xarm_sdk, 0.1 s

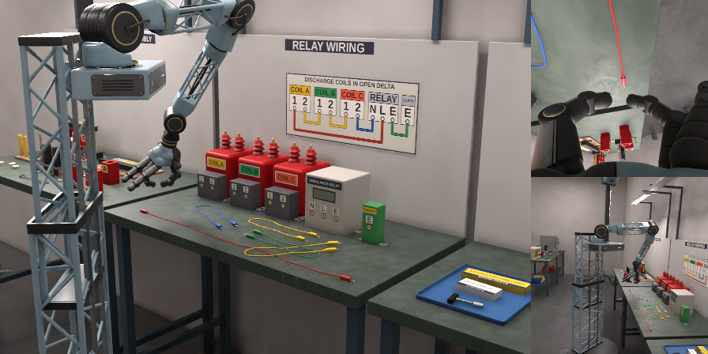R 85 539 118, -29 20 -93, -81 -58 13, 22, tips 0 -24 158, 30 125 157, 0 21 160, -30 125 157. Base. Camera 459 -1898 763, 1 97 -24, 100 -1 0
arm.set_servo_cartesian([84.9, 539.1, 118.2, 172.1, 19.3, -56.9])
arm.set_gripper_position(121)
arm.move_thumb(0.0, -23.9, 158.0)
arm.move_index(30.3, 124.5, 156.9)
arm.move_middle(0.0, 21.1, 159.8)
arm.move_ring(-30.3, 124.5, 156.9)
base.move(0.0, 0.0, 0.0)

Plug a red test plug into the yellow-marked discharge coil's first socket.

arm.set_servo_cartesian([57.7, 550.5, 110.9, 175.5, 20.3, -50.2])
arm.set_gripper_position(123)
arm.move_thumb(0.0, -24.1, 157.9)
arm.move_index(30.3, 124.8, 156.4)
arm.move_middle(0.0, 21.3, 160.0)
arm.move_ring(-30.3, 124.8, 156.4)
base.move(0.3, 0.0, 0.0)
